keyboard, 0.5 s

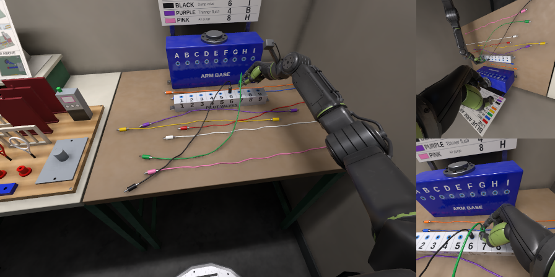R 135 414 662, -67 73 8, 12 0 99, 2, tips 16 35 124, 16 58 126, 6 45 63, -10 43 56, -22 42 51. L -247 22 499, -12 60 79, -80 -54 28, 14, tips 15 -26 125, 15 -67 125, 6 -44 75, -10 -40 66, -21 -39 59. Base. Head -8 49. Camera 505, 0 75 66, 100 0 0

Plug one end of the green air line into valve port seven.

R> f12 s1 x2
